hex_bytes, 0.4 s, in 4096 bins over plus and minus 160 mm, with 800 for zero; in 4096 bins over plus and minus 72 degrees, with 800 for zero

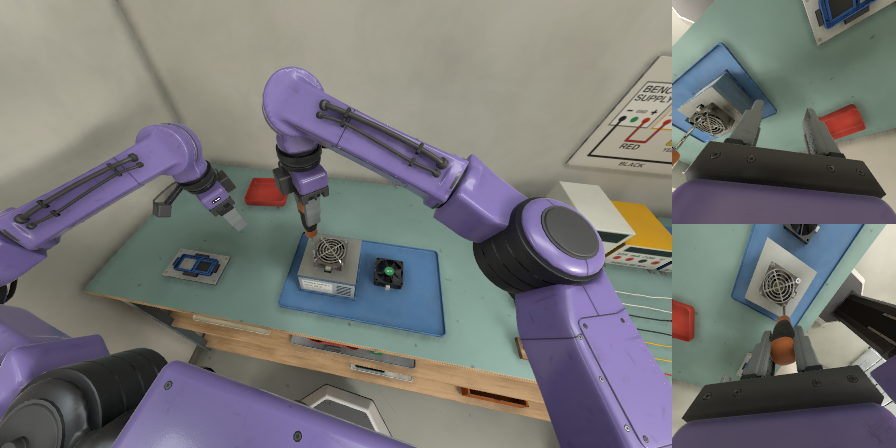R -54 353 326, 1 100 0, 49 0 -87, 29. L -246 435 390, 16 98 13, -63 0 77, 56. Base. Head 16 50. Camera 648, 0 77 64, 100 0 0

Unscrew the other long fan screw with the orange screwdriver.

7F28107FE8097FC252CD7800800800800800800667800800800800800
